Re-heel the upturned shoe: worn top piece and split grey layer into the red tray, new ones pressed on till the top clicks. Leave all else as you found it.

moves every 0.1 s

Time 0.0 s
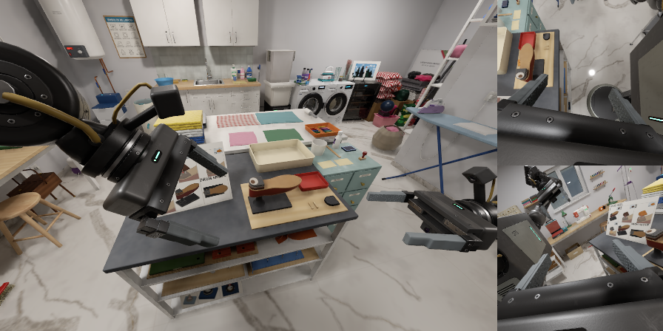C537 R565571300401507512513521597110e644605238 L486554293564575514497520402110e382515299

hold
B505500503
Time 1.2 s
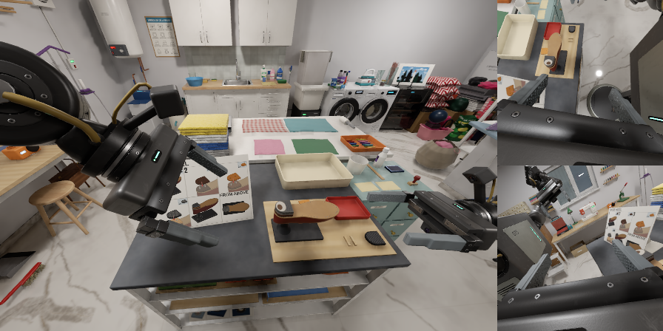C537 R565571300401507512513521597110e644605238 L486554293564575514497520402110e382515299

hold
hold
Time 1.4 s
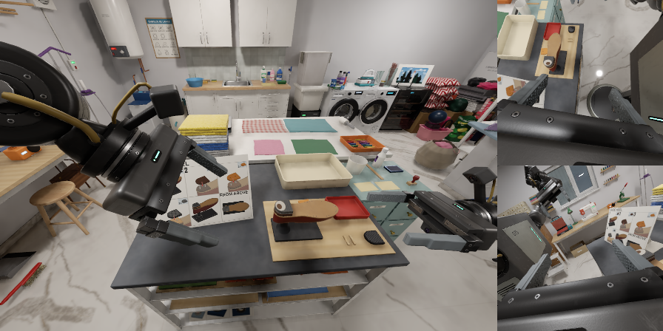C537 R565571300401507512513521597110e644606239 L486554293564575514497520402110e382515299

hold
hold
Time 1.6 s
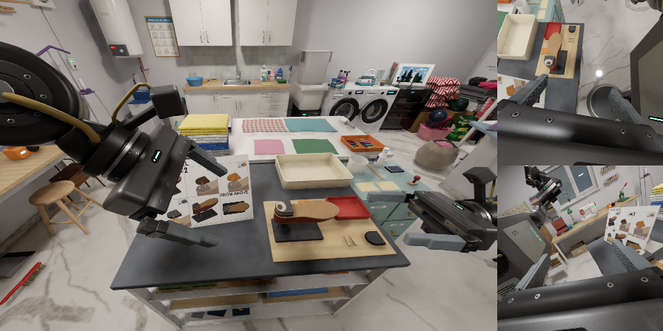C537 R565571300401507512513522597110e644605237 L486554293565575514497520402110e382515298

hold
hold
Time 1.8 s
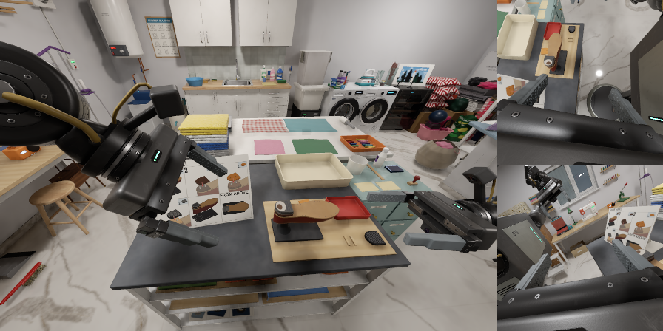C537 R565571300401507512513521597110e644606238 L486554293564575514497520402110e382515299

hold
hold
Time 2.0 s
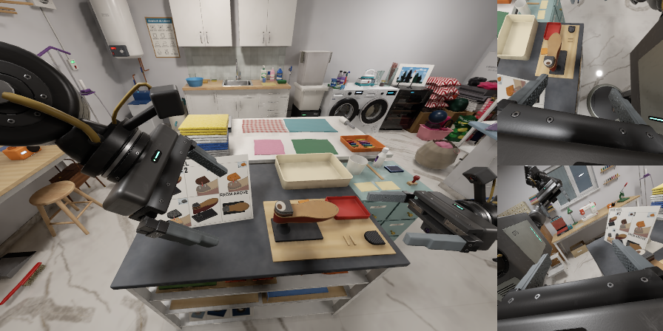C537 R565571300401507512513521597110e644606238 L486554293564575514497520402110e382515299

hold
R499500501
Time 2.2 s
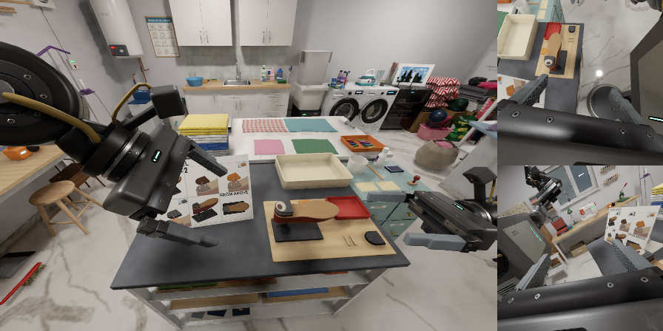C537 R565571300401507512513521597110e644605238 L486554293564575514497520402110e382515298

R497500501499500500500
R495500502498500501500
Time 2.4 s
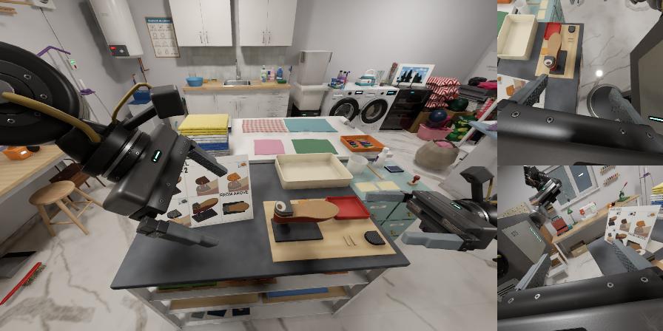C537 R565571300401507512513522597110e644605239 L486554293564575514497520402110e382515299

R493501504497499501500e496505509
R491502506496499501500e495507513
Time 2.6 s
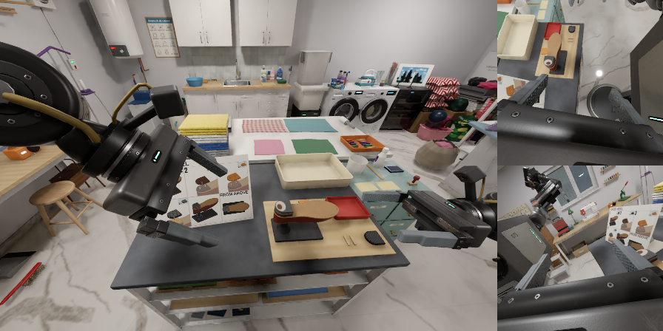C537 R563572301401506511512525596110e643606240 L486554293564575514497520402110e382515299

R489501507495499501500e495506515
R486501508495499501500e495506517
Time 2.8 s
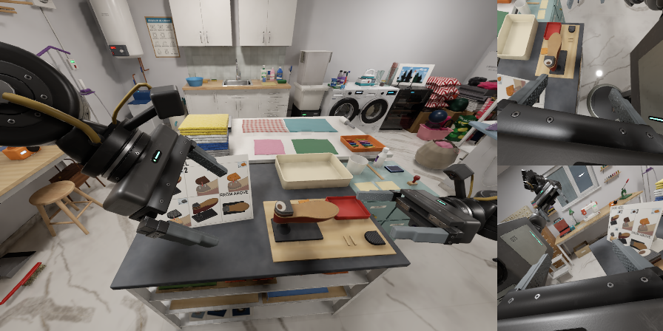C537 R561572303401506510511529595110e642607243 L486554293564575514497520402110e382515298

R484501508494499501500e493506519
R481501508493498501500e492506522
